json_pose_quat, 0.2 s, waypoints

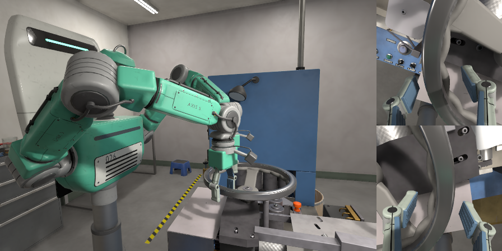R 530 -96 1162, 0 1 -100, -44 -90 0, 60. L 514 130 1163, 0 1 -100, 57 -82 0, 60. Base. Camera 642 -700 1444, -33 93 -13, 94 33 -4
{"right": {"position": [0.530, -0.096, 1.162], "rotation": [0.002, -0.974, 0.225, 0.002], "gripper": 0.060}, "left": {"position": [0.514, 0.130, 1.163], "rotation": [0.003, -0.954, -0.299, -0.002], "gripper": 0.060}, "base": [0.000, 0.000, 0.000]}

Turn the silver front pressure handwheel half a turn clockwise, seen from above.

{"right": {"position": [0.540, -0.099, 1.151], "rotation": [0.002, -0.982, 0.187, 0.001]}, "left": {"position": [0.507, 0.123, 1.152], "rotation": [0.001, -0.941, -0.338, 0.000]}}
